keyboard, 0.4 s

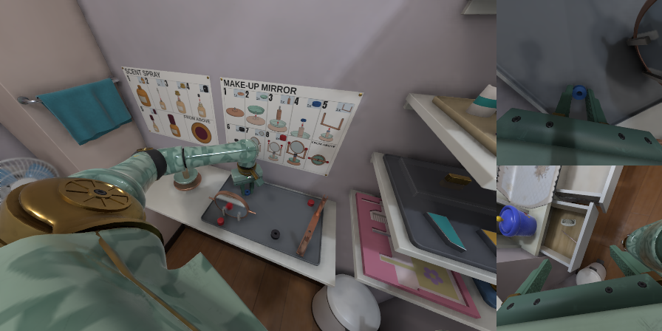R 348 502 -104, 37 84 -39, -93 33 -18, 110. L -5 533 452, 1 100 0, -96 1 -29, 25. Base. Head 42 41. Camera 1456, 0 65 76, 100 0 0

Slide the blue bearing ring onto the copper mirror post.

L> a46 r36 w12 x9
